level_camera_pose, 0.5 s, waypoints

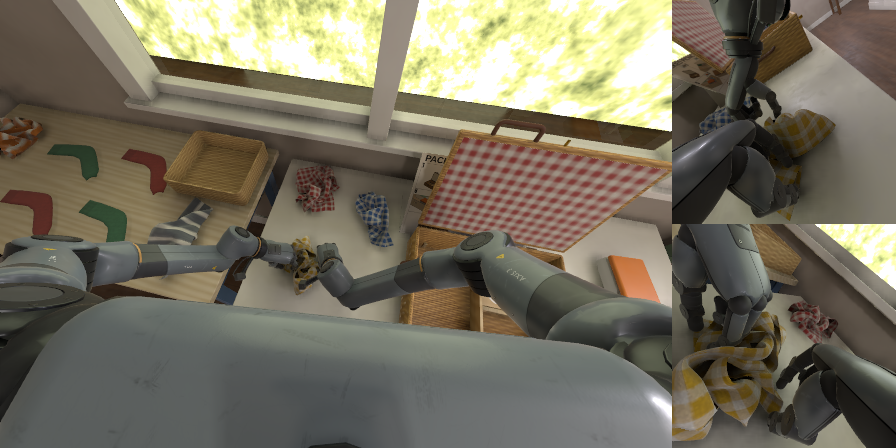R -36 824 271, 0 100 0, -17 0 99, 17, tips 17 24 123, 26 70 125, 6 44 75, -13 40 67. L -168 822 261, 0 100 -1, -99 0 -10, 11, tips 17 -28 123, 25 -66 125, 6 -44 75, -13 -40 66. Base. Head 6 63. Camera 1600, 0 89 46, 100 0 0
R491706318500600500483500599017t500500500i500500500m500500500r500500500 L458705315500600499401500490011t500500500i500500500m500500500r500500500 B500500500 E500500

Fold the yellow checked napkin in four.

R491706318500600500483500599000t500508500i499490499m500500499r500500499 L458705315500600499401500490005t500496499i500504499
